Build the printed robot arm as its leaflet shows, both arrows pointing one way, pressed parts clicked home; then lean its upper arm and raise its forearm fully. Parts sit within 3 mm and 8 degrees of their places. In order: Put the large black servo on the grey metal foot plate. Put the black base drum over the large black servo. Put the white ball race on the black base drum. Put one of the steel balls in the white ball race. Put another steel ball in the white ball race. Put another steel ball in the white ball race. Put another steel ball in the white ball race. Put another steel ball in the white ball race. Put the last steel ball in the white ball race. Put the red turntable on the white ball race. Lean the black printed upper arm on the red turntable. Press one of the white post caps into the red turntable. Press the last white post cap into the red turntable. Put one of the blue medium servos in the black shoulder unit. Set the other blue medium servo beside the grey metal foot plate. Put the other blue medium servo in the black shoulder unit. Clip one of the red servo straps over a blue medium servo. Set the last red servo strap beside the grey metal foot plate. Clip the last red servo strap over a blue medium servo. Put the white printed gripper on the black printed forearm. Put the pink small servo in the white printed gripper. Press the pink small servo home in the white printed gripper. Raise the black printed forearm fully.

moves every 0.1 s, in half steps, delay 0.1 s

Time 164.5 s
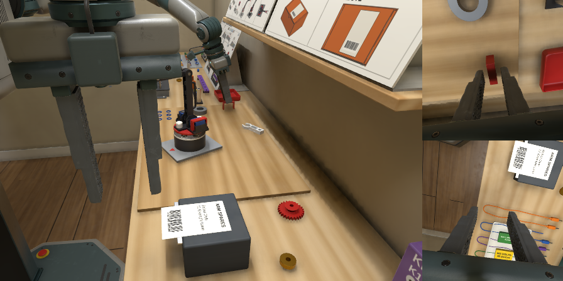C528 R479551314500600500597500524050e421495252 L517600513527596506479500598029e433498551

hold
hold
hold
L497498500500500500472
hold
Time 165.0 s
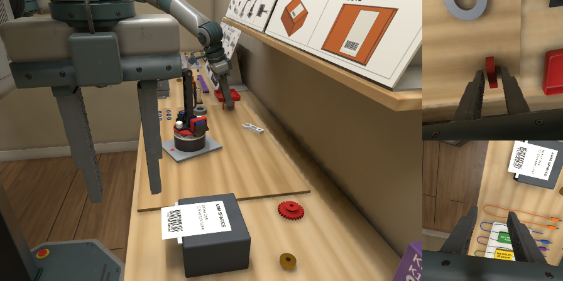C528 R479551314500600500597500524050e421495252 L518603514527596506479500598029e434500550

hold
hold
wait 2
L487484498
L475470490
L459468462e493476504
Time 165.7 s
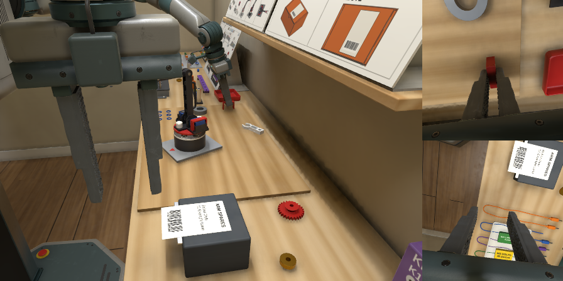C528 R480552314500600500597500524050e421495252 L517602513527596506479500598013e434500550

L448476431e506476492
L440492404
L438500387
L438506379
L439508381
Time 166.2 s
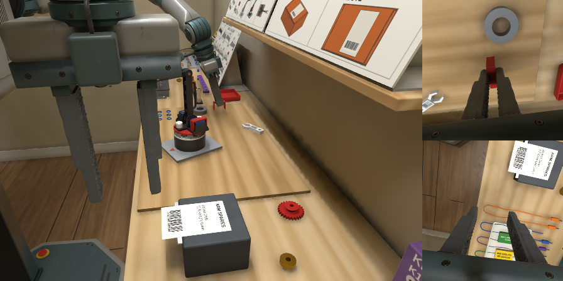C528 R479551314500600500597500524050e421495252 L507598499527596506479500598013e435496549

L445510394e547506454
L455512415499498498500
L473518447
L485522476
L495518494
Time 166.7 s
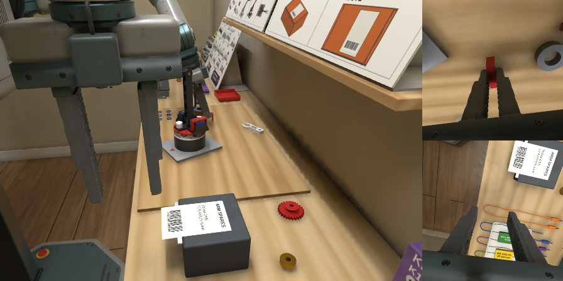C528 R480552314500600500597500524050e422496252 L497601478528596506478500598013e443498541

hold
hold
hold
hold
L497504503500500500510
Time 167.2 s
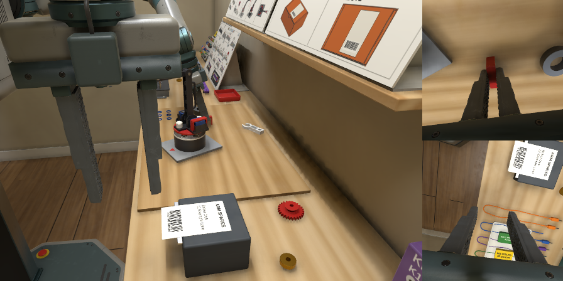C528 R479552314500600500597500524050e422496252 L496603477528596506478500598013e444499541

L497504503500500500508
hold
hold
L496486501
L492468499
